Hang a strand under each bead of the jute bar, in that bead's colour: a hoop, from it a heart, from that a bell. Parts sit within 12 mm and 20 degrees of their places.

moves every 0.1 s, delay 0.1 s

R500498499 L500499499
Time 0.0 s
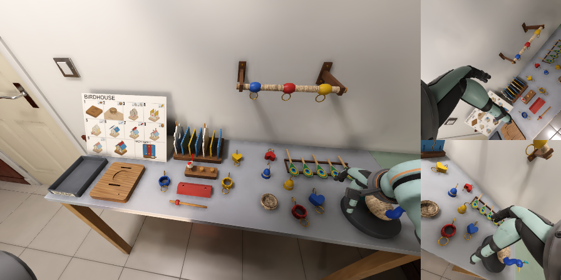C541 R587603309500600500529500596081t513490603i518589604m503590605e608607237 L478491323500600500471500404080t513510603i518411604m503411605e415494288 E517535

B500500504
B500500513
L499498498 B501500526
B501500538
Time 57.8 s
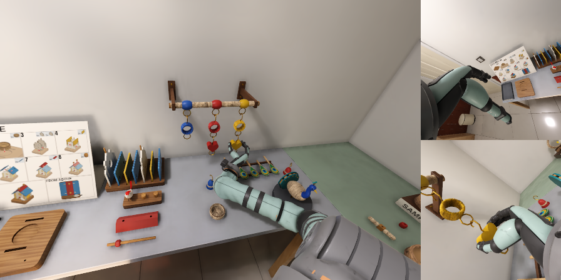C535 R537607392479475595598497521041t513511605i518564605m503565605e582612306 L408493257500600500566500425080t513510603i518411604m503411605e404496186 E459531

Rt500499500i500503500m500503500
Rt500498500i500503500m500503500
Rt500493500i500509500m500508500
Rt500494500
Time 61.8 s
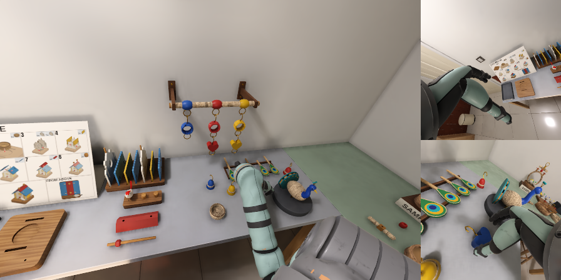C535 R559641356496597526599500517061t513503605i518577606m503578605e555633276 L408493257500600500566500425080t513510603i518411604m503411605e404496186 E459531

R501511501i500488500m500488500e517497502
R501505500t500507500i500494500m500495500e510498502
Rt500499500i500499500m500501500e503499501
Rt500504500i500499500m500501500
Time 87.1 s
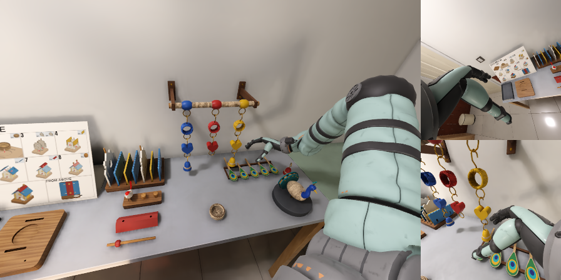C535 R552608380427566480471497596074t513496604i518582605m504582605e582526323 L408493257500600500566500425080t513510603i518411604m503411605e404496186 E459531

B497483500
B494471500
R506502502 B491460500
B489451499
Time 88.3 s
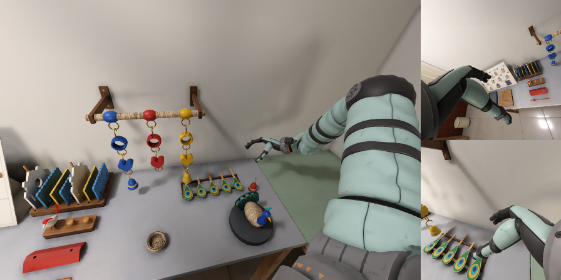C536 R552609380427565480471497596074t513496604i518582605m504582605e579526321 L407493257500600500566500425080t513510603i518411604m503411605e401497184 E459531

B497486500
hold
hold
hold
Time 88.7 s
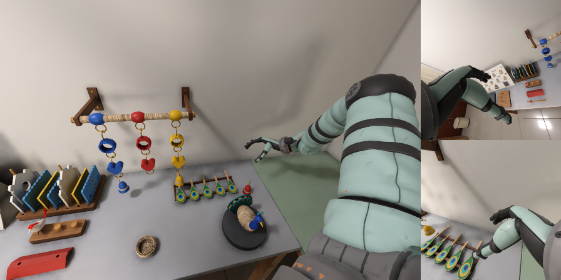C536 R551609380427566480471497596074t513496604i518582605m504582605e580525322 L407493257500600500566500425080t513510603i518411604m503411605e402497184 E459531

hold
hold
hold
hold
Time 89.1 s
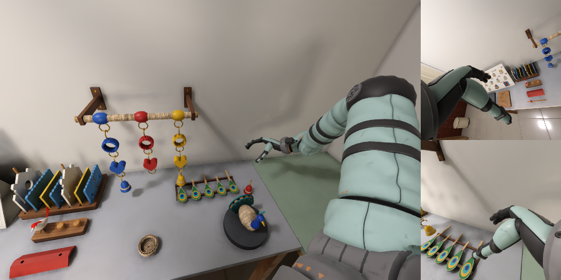C535 R552608380427566480471497596074t513496604i518582605m504582605e583526323 L408493257500600500566500425080t513510603i518411604m503411605e404496186 E459531

hold
hold
R501498496502498501500
R504500493504494502500
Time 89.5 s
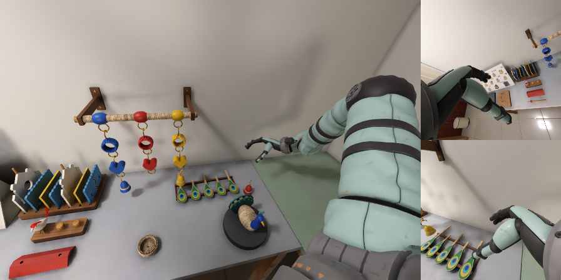C535 R552608380427566480470496595074t513496604i518582605m504582605e582526323 L408493257500600500566500425080t513510603i518411604m503411605e404497186 E459531

R506502489508489504500
R507504484511484505500
R509504480513480505500
R511505477514477504500e542539479
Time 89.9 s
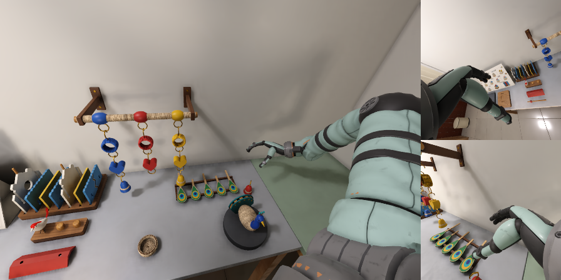C535 R554610376427564475456484588074t513496604i518582605m504582605e591532320 L408493257500600500566500425080t513510603i518411604m503411605e404496186 E459531

R511510477513476501500e531540483
R507516479510475498500e517539492
R503520489503475493500e505541501 L499499499
R498523501497477488500e491544514 Le500499502
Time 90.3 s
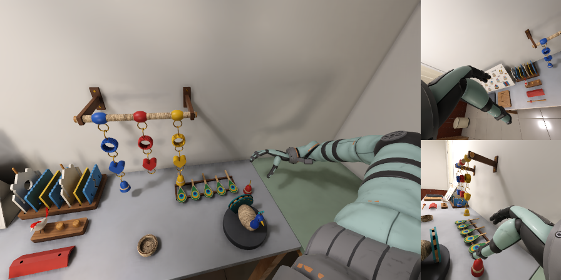C535 R559616366440569461426469559074t513496604i518582605m504582605e604549314 L408493257500600500566500425080t513510603i518411604m503411605e404496186 E459531

R494525511492480486500
R491525517489483485500
R490521515490487487500
R491517508493492491500
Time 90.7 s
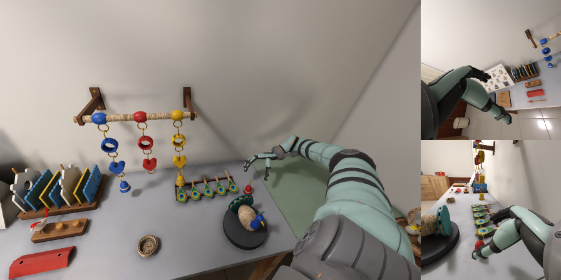C535 R557628371468571438408492538074t513496604i518582605m504582605e595569323 L408493258500600500566500425080t513510603i518411604m503411605e404497186 E459531

R494512501496496495500
R498507496
R500502496
R500499498501500499500
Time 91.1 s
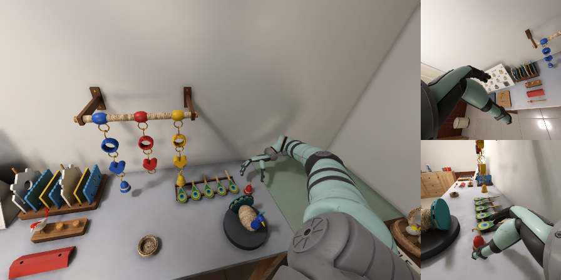C535 R556634371476569432406500533074t513496604i518582605m504582605e584577329 L408493257500600500566500425080t513510603i518411604m503411605e404496186 E459531

hold
hold
R498507494500498500500t500503500i500497500m500497500
R496517489500497500500t500509500i500491500m500492500
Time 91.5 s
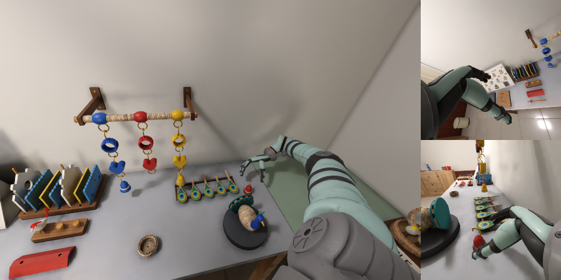C535 R556634371476570432406500533074t513496604i518582605m504582605e584577329 L408493258500600500566500425080t513510603i518411604m503411605e404497186 E459531

R496521487500497500500t500512500i500488500m500488500
R496520487t500511500i500488500m500488500
R497515490500499500500t500511500i500488500m500488500
R498508493t500511500i500488500m500488500
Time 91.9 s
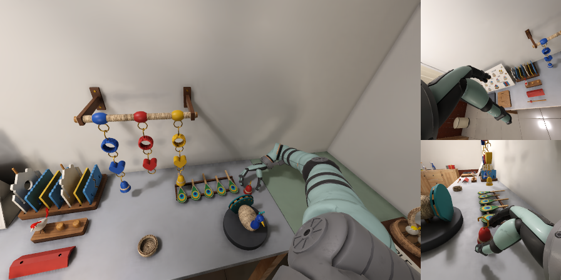C535 R554644366479569431404500529049t513508605i517569605m504570605e584581328 L408493257500600500566500425080t513510603i518411604m503411605e404496186 E459531

R499503496t500511500i500488500m500488500
Rt500510500i500492500m500490500
Rt500509500i500495500m500495500
Rt500500499i500499500m500499500
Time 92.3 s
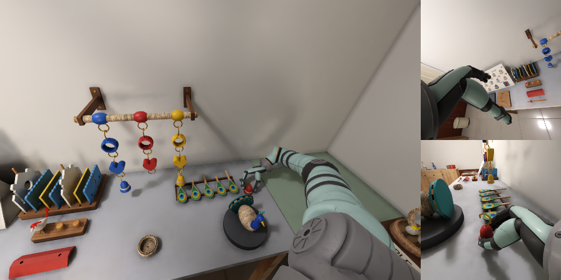C535 R554646365479569431404500529026t513518605i517557605m504558606e584583327 L408493257500600500566500425080t513510603i518411604m503411605e404496186 E459531

Rt500503499i500497499m500498499
Rt500507498i500495498m500496498
Rt500510498i500494498
R500495499
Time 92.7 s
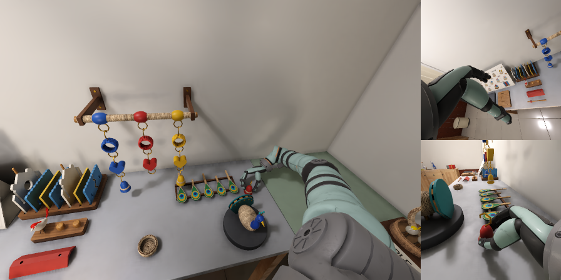C535 R554646365479569431404500529025t513519604i518555605m504557605e584583327 L408493258500600500566500425080t513510603i518411604m503411605e404496186 E459531

R500491499t501511498i500494499m500495499
R500484498501501500500
R499476497501503500500t501509498i500496499m500496499
R495468493500507501500t500507498i500497499
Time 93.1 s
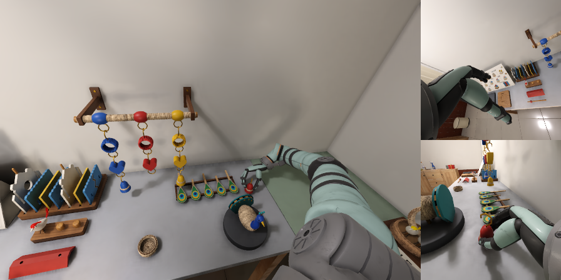C535 R554641365479570432405500530024t513519604i518554605m503557605e586580326 L408493257500600500566500425080t513510603i518411604m503411605e404496186 E459531

R488463490500512501500
R478464489500517502500t500508498i500496499
R468467490499521502500t500510498i499495499m500496499
R459473497499522502500t500511498m500495499
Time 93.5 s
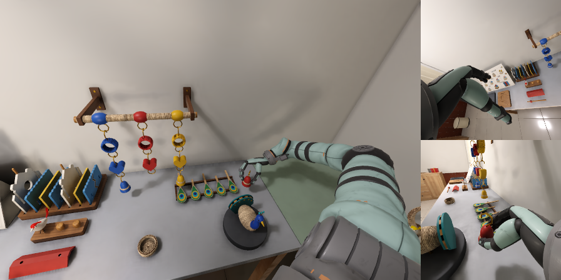C535 R546627362464570438413499549024t513519604i518554605m503557605e599564320 L408493257500600500566500425080t513510603i518411604m503411605e404496186 E459531

R454478505499522502500
R452481511499523502500i500494498
R452483514500523502500m501494498
R452484514500523502500
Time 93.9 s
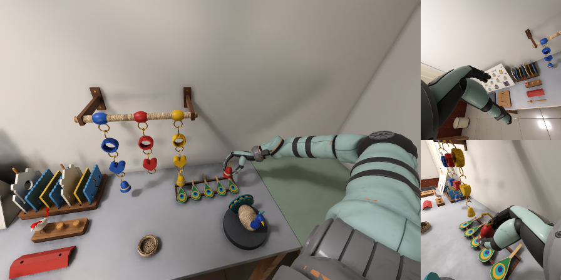C535 R528619364447568449430499572023t513520604i517555605m503557606e601553319 L408493258500600500566500425080t513510603i518411604m503411605e404497186 E459531

R452484513500522502500
R456484510500520502500
R462485508501517501500
R474488505501512501500
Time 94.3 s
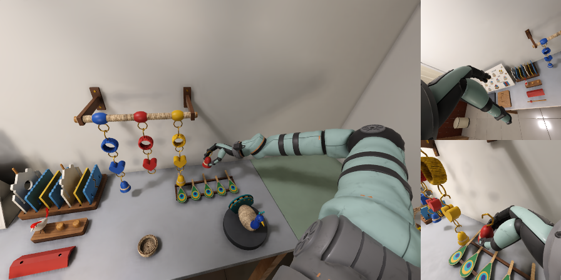C535 R505613371431566470459498591023t513519604i518554605m504557606e597551322 L408493258500600500566500425080t513510603i518411604m503411605e404496186 E459531

R485491502500508501500 L500499498
R493495500t500507499i500497500m500496499
R499496500501501500500
R501498499m500496498
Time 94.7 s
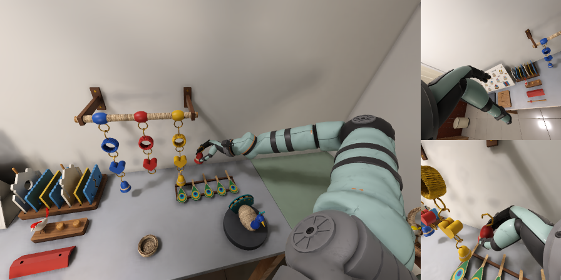C535 R499610373428566478469498595024t513519604i518554605m504557606e592547326 L408493257500600500566500425080t513510603i518411604m503411605e404496186 E459531

hold
hold
hold
hold
R501499499
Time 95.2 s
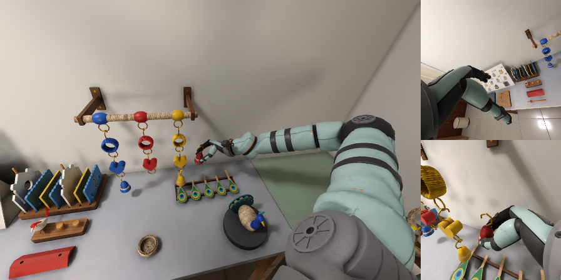C535 R499610373428566478469497595024t513519604i518554605m504557605e592547326 L408493258500600500566500425080t513510603i518411604m503411605e404496186 E459531

hold
R501498498
hold
hold
B500502498
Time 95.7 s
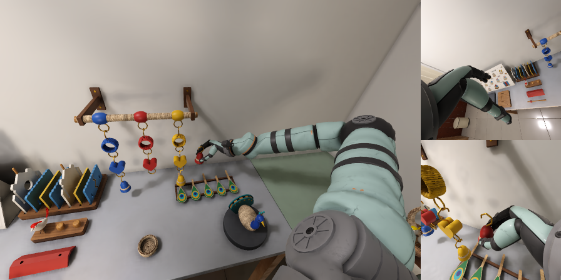C535 R499610373428566478469497595024t513519604i518554605m504557605e592547326 L408493257500600500566500425080t513510603i518411604m503411605e404496186 E459531

B500509492
B500518484
B500528475
B501536467
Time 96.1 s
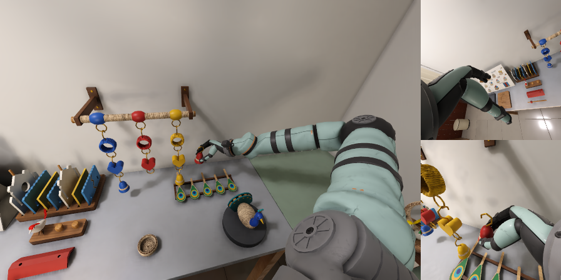C536 R498611372428565478469498595024t513519604i518554605m504557605e591547324 L408493257500600500566500425080t513510603i518411604m503411605e402497184 E459531

B501544461
B501551455
B502558449
B503562444
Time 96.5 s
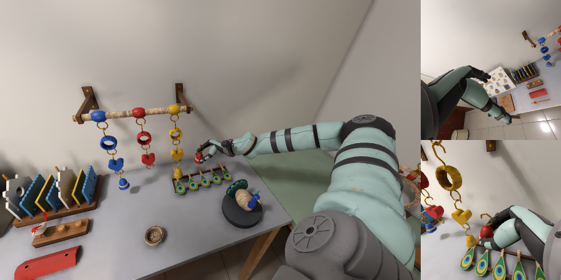C535 R499610372428566478469497595024t513519604i518554605m504557605e591547326 L407493257500600500566500425080t513510603i518411604m503411605e403497185 E459531

B503565441
Rt501508499 B503567440
B503568440
B503566441
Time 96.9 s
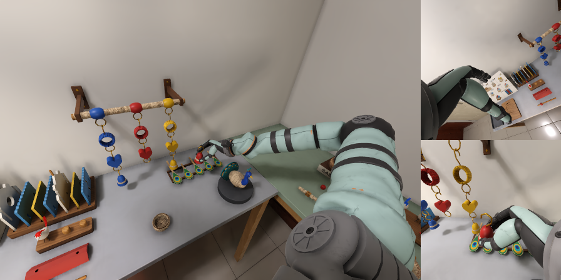C535 R499610373428566478469497595024t513519605i518554605m504557605e592547326 L408493257500600500566500425080t513510603i518411604m503411605e403497186 E459531

B503564442
B503561445
B502556450
B501549456
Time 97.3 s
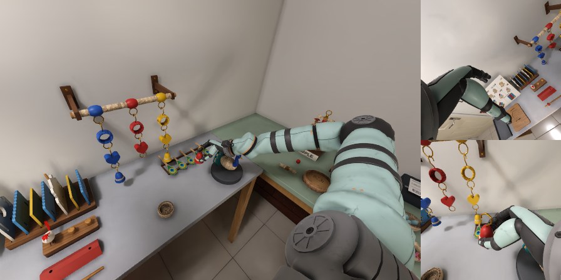C535 R499610373428566478469497595024t513519605i518554605m504556605e592548327 L408493258500600500566500425080t513510603i518411604m503411605e404497187 E459531

B501542462
B501534469
B500526477
B500517486
